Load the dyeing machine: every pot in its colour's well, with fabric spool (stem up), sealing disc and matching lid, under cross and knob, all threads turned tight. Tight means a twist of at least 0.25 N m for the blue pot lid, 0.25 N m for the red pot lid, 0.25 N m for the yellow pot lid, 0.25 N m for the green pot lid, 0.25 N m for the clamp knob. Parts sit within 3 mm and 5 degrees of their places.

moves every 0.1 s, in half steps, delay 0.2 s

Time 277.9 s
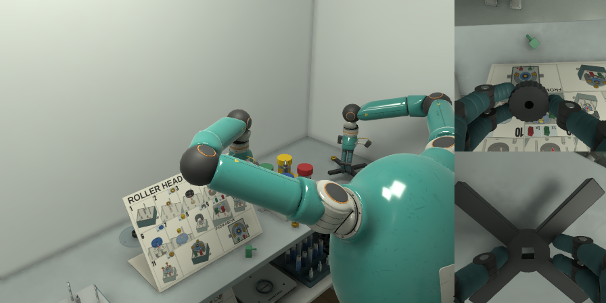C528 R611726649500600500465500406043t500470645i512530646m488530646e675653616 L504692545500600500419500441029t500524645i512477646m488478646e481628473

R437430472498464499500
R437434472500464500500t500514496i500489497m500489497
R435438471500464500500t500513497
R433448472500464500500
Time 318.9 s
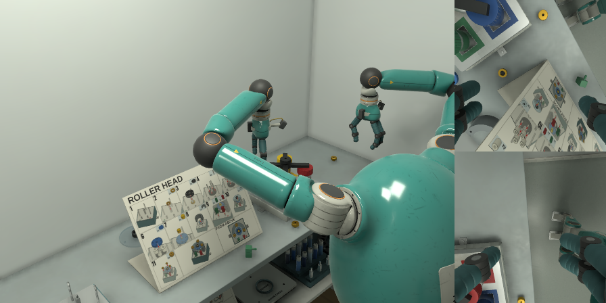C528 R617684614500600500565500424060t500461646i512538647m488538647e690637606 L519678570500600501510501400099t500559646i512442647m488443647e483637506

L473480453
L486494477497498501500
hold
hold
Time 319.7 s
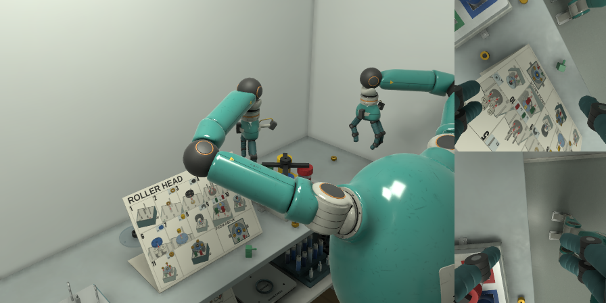C528 R617684614500600500565500424060t500461646i512538647m488538647e690637606 L513673559500600500513500401099t500559646i512442647m488443647e480635494

hold
hold
hold
hold
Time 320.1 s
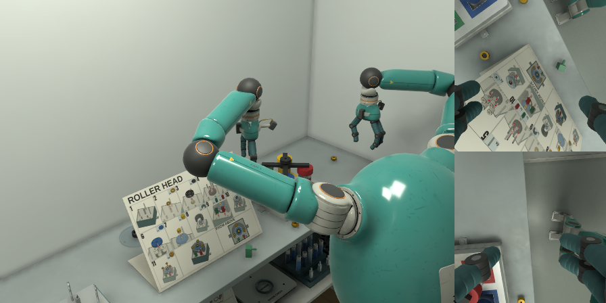C528 R617684614500600500565500424060t500461646i512538647m488538647e690637606 L513674559500600500513500401099t500559646i512442647m488443647e480635494

hold
hold
hold
hold
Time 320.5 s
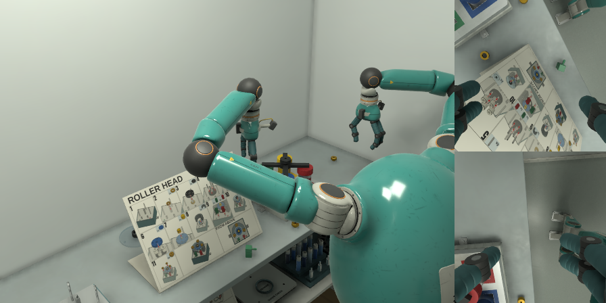C528 R617684614500600500565500424060t500461646i512538647m488538647e690637606 L513674559500600500513500401099t500559646i512442647m488443647e480635494

done
